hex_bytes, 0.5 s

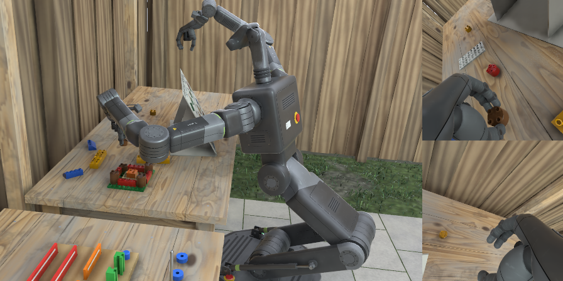R -98 372 2067, 0 100 0, -88 0 47, 44, tips 15 17 124, 24 76 125, 6 76 126, -10 40 66, -22 40 59. L -309 661 1552, 0 100 0, -13 0 -99, 24, tips 15 -26 124, 24 -65 125, 6 -65 125, -9 -40 60, -21 -40 54. Base. Camera 724, 2 38 92, 100 -6 0

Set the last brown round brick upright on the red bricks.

8087FA7FB8008008008B4800800800800800800800800800800800800800800800985D1B73A8027FC5B5E688008008008008008008008008008027F47D97F97F97E6800800800
